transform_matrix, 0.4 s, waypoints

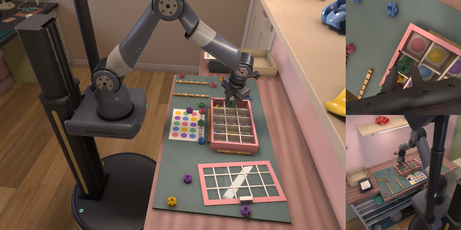R 555 76 70, -3 27 -96, 69 -69 -22, 28. Base. Camera 391 -794 734, -8 75 -66, 99 10 0
matrix: 0.719 0.695 -0.027 0.555 0.674 -0.686 0.275 0.076 0.173 -0.216 -0.961 0.070; gripper: 0.028
base: 0.000 0.000 0.000

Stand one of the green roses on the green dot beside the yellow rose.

matrix: 0.719 0.695 -0.027 0.555 0.674 -0.686 0.275 0.077 0.172 -0.216 -0.961 0.067; gripper: 0.026
